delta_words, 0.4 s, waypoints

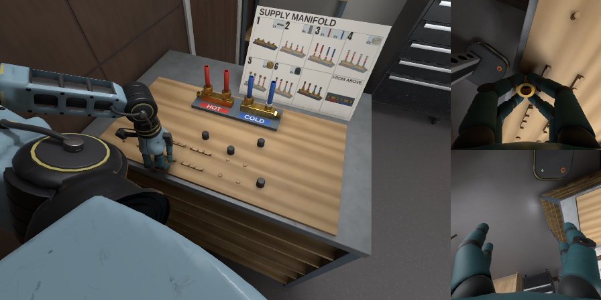R 504 203 -10, 0 100 0, -72 0 69, 112, tips 19 -66 131, 19 66 131, -19 66 131, -19 -66 131. L -185 530 360, 0 100 0, 9 0 100, 3, tips 19 9 130, 19 -10 130, -19 -11 130, -19 11 131. Base. Head 44 53. Camera 564, 0 80 60, 100 0 0

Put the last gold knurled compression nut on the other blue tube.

R right 0 tipaway 0t500500500i500500500m500500500r500500500 L right 1 up 8 near 3 close 3t500494498i500510496m500511496r500489495 B500500500
